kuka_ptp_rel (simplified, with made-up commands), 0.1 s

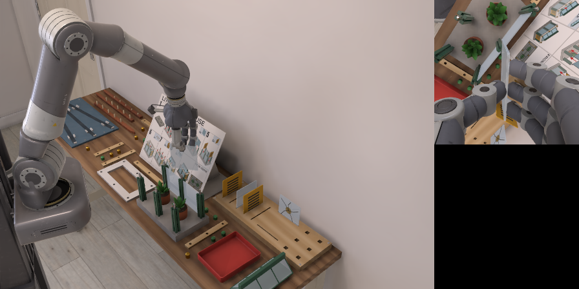R joints 18 17 39 118 -25 51 -42, 507 152 1121, 6 8 -100, 56 82 10, 0, tips 0 -12 176, 30 9 178, 0 9 178, -30 9 178. Torso joints 876. Camera 189 -1141 2026, 27 78 -57, 94 -34 -2

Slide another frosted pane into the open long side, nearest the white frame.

PTP_REL {A1 -0.26, A2 -2.91, A3 0.16, A4 2.38, A5 2.11, A6 -0.57, A7 3.69}
